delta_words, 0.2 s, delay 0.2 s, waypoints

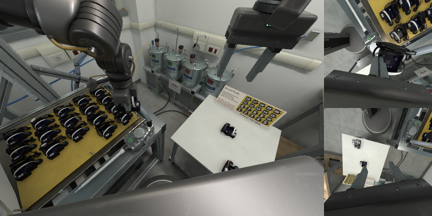R 188 161 241, 0 100 0, -96 0 26, 62. L -139 347 281, -8 100 -1, -6 0 100, 2. Base. Head -9 51. Camera 1467, 0 78 63, 100 0 0

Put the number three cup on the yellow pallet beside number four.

R right 1 tipaway 0 L up 1 near 1 tipaway 0 close 2 B500500545 E495498
